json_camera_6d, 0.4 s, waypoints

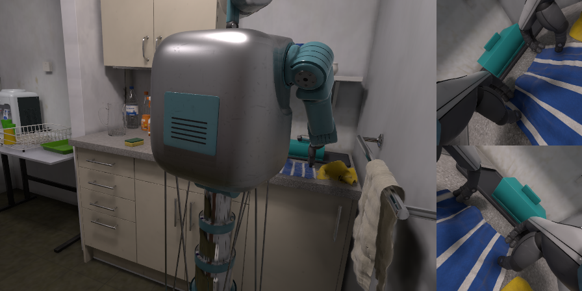R 462 92 1334, -5 97 25, 31 -22 93, 32, tips 15 24 124, 21 70 125, 4 70 126. L 307 70 1381, -5 97 25, -61 17 -77, 32, tips 15 -23 125, 21 -70 126, 4 -71 125. Base. Camera 706, 5 -97 -25
{"right": {"position": [0.462, 0.092, 1.334], "rotation": [-0.950, -0.126, 0.285, 0.306, -0.220, 0.926], "gripper": 0.032, "thumb": [0.015, 0.024, 0.124], "index": [0.021, 0.070, 0.125], "middle": [0.004, 0.070, 0.126]}, "left": {"position": [0.307, 0.070, 1.381], "rotation": [0.788, 0.192, -0.586, -0.614, 0.168, -0.771], "gripper": 0.032, "thumb": [0.015, -0.023, 0.125], "index": [0.021, -0.070, 0.126], "middle": [0.004, -0.071, 0.125]}, "base": [0.000, 0.000, 0.000]}

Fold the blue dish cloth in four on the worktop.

{"right": {"position": [0.462, 0.096, 1.335], "rotation": [-0.950, -0.126, 0.284, 0.306, -0.220, 0.926], "gripper": 0.032, "thumb": [0.015, 0.023, 0.124], "index": [0.021, 0.070, 0.125], "middle": [0.004, 0.071, 0.126]}, "left": {"position": [0.306, 0.075, 1.383], "rotation": [0.791, 0.190, -0.582, -0.610, 0.167, -0.775], "gripper": 0.032, "thumb": [0.015, -0.023, 0.125], "index": [0.021, -0.071, 0.126], "middle": [0.004, -0.071, 0.125]}, "base": [0.000, 0.000, 0.000]}
